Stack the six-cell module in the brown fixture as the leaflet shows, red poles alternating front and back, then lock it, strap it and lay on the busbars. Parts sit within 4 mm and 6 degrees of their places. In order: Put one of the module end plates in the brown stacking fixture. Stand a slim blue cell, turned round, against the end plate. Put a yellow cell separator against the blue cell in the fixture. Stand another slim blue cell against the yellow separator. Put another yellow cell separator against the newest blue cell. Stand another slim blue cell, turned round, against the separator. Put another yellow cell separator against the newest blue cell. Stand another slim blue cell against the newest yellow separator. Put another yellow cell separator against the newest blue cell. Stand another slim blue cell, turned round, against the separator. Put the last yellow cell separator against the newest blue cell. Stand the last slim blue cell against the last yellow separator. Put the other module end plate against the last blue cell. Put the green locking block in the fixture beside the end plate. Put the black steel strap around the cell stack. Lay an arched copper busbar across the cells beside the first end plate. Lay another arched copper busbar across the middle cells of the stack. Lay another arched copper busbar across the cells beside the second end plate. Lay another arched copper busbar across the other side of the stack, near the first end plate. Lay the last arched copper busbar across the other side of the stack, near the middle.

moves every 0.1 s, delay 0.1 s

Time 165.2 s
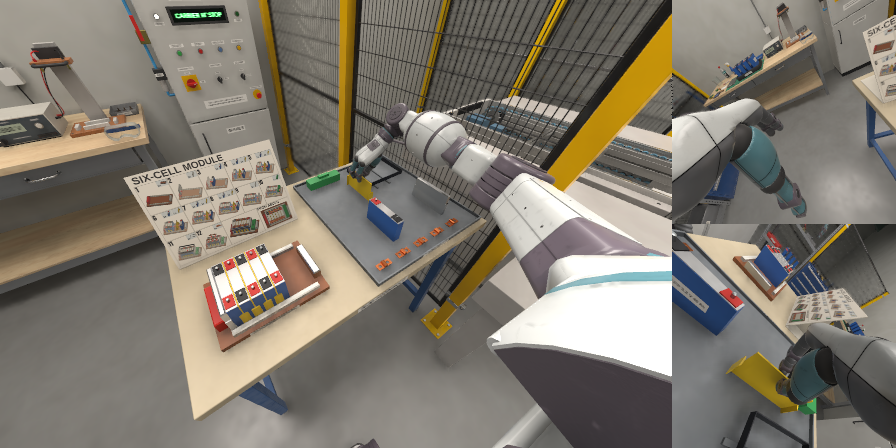C546 R524631443481596518416493446000t522548652i530567654m506567654e594574349 L342571247500600500574500433119t521513652i530370654m506370654e377495116 E472546

R492474484e518491495
R487465475499500501500e524489493
R483460468e526489491
R480464463498500502500e525492491
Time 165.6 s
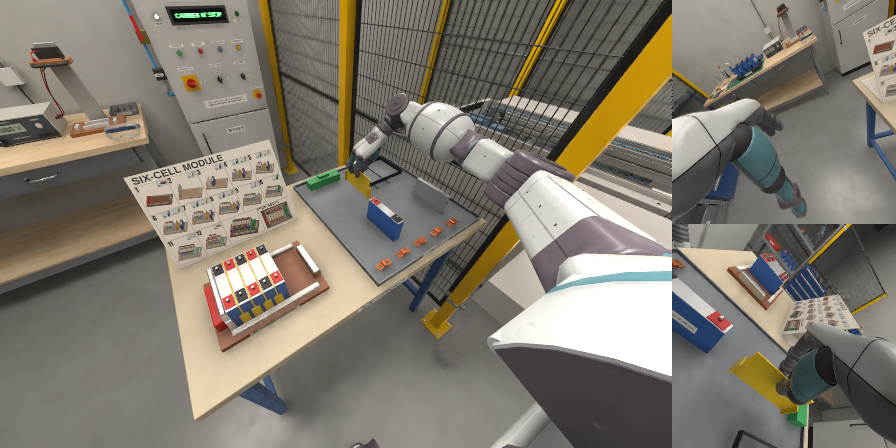C546 R521620436480596517416493446000t522548652i529566654m505567654e600571347 L342571247500600500574500433119t521513652i530370654m506370654e377495116 E472546

R478467461
R477477459498500502500
R475486457498499502500
R474496454497499502500
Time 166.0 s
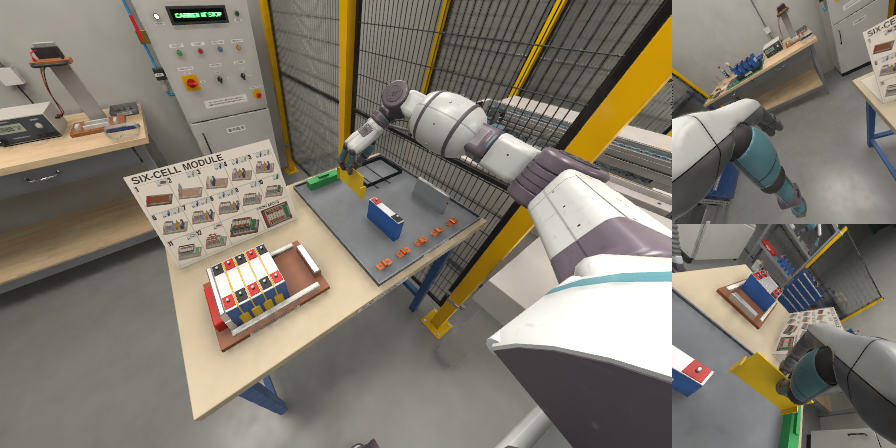C546 R512608420479596516416491446000t522548652i529566654m505567654e610567343 L342571247500600500574500433119t521513652i530370654m506370654e378495116 E472546

R472501452e514502490
R472504450498500502500e514501490
R471505449498500503500e512502491
R471507448497500503500e510505492
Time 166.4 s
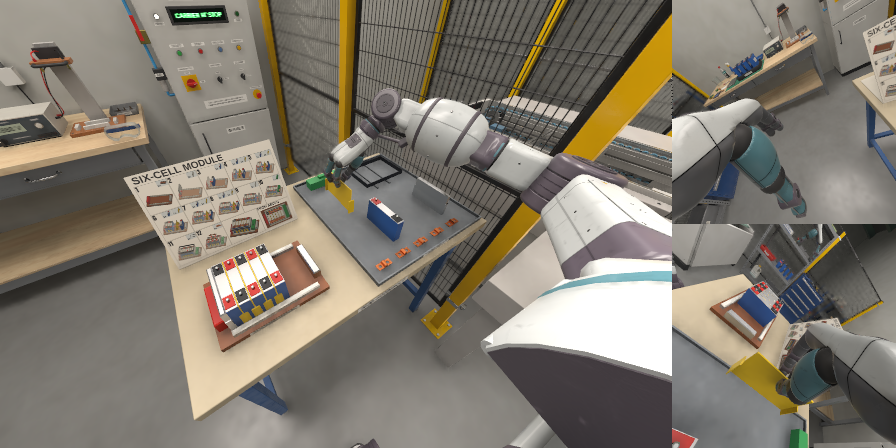C546 R500609401477596514416488446000t522548652i529566654m505567654e616568340 L342571247500600500574500433119t521513652i530370654m506370654e377495116 E472546

R471506449e507505494
R471506449498499502500e504505496
R471506449498499503500e502505497
R471506449
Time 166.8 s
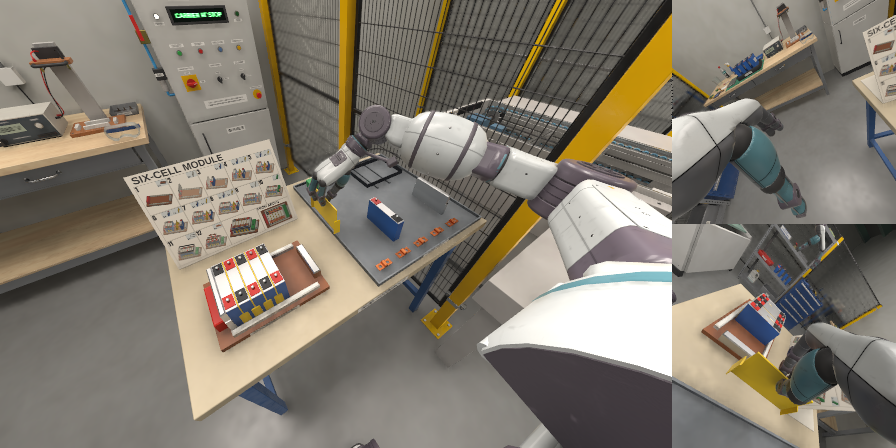C546 R489611380475596512417485446000t522548652i529566654m505567654e619569337 L342571247500600500574500433119t521513652i530370654m506370654e377495116 E472546

R471506449498500502500
R471507449497500502500
R471509450497500502500
R474511455498500502500e492509502
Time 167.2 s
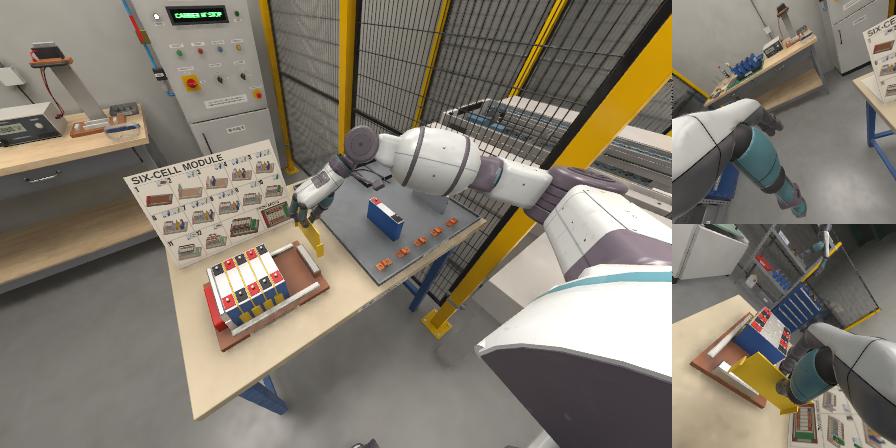C546 R477614360473596509417482447000t522548652i529566654m505567654e618572337 L342571247500600500574500433119t521513652i530370654m506370654e377495116 E472546

R478514461499500502500
R484513470499499502500
R489512479
R494507490499500501500
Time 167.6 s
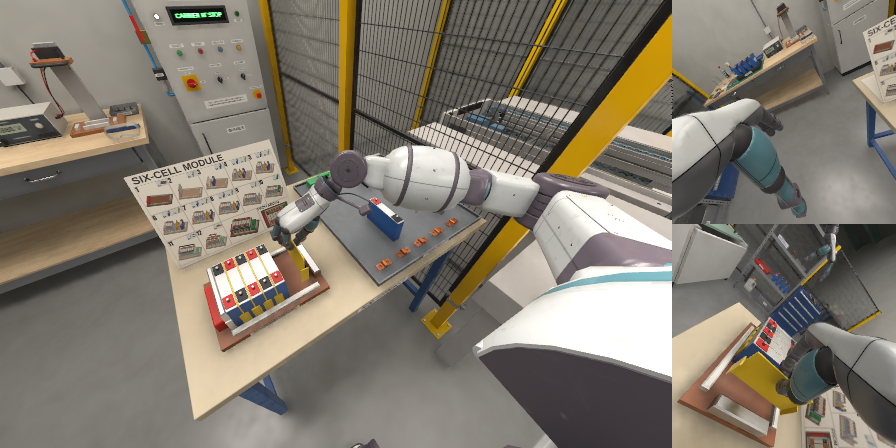C546 R469619345472596508418480447000t522548652i529566654m505567654e615577338 L342571247500600500574500433119t521513652i530370654m506370654e377495116 E472546

hold
hold
hold
hold
hold
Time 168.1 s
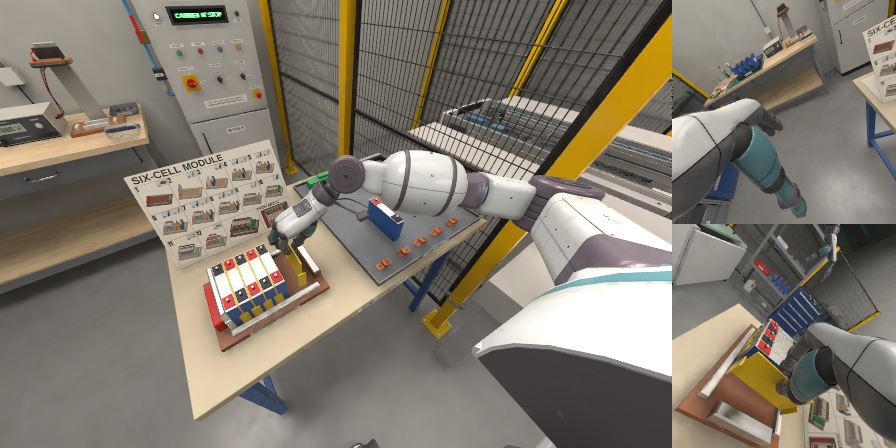C546 R468620343471595507418479447000t522548652i529566654m505567654e614578338 L342571247500600500574500433119t521513652i530370654m506370654e377495116 E472546

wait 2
R500503501499499501500
R500506501498498502500
R500510501498498502500
R499511501498498502500
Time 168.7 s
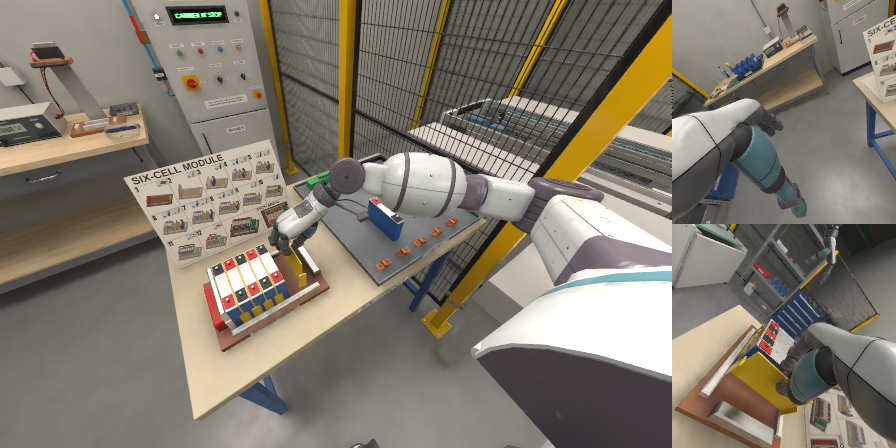C546 R468622343469595505419477446000t522548652i529566654m505567654e614579337 L342571247500600500574500433119t521513652i530370654m506370654e377495116 E472546

R499509502
R499507502
R499506501501500500500
R500507499502500501500
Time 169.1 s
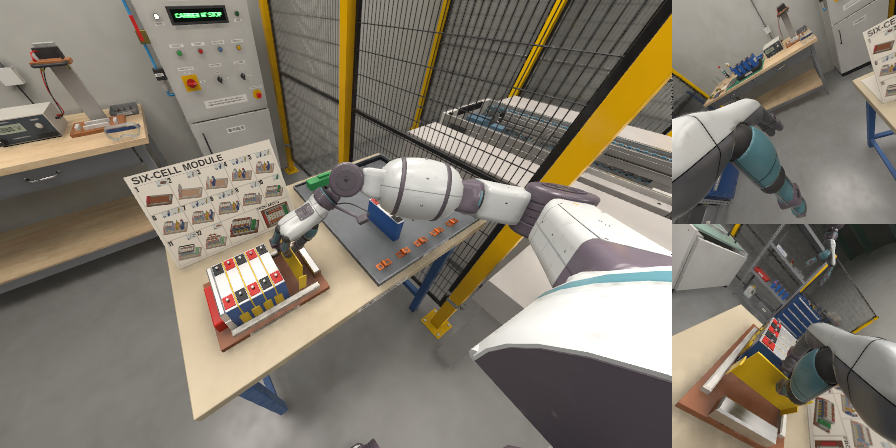C546 R467625344468595503420475445000t522548652i529566654m505567654e613581336 L342571247500600500574500433119t521513652i530370654m506370654e377495116 E472546

R501507498504500502500
R502506497504500502500
R502505497503500502500
R502504498
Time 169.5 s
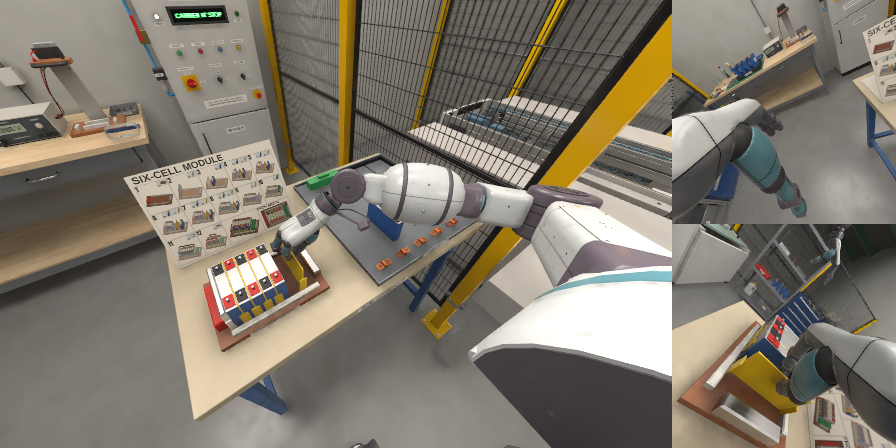C546 R468628343466594508421476444000t522548652i529566654m505567654e615582335 L342571247500600500574500433119t521513652i530370654m506370654e377495116 E472546

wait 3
Rt500505499i500497499m500498499
Rt500499500i500499500m500499500
Ri500501500m500501500
hold
